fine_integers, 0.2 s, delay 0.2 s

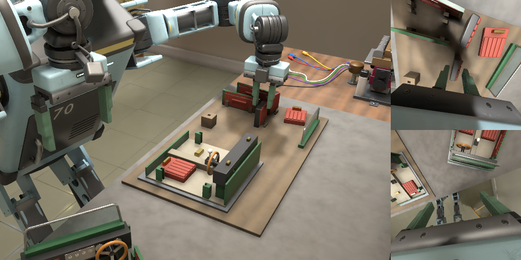R 389 -188 237, 0 0 -100, 0 -100 0, 110. L 428 394 77, 0 0 -100, 98 20 0, 31. Base. Camera 925 -559 609, -52 68 -51, 78 62 2
38923,-18789,23739,-31414,7,-1,11000,42755,39423,7721,-19918,-24279,-31,3088,0,0,0

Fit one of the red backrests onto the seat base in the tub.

38927,-18787,23734,-31415,6,2,11000,42756,39409,5630,-19955,-24252,-28,3088,0,-1,0
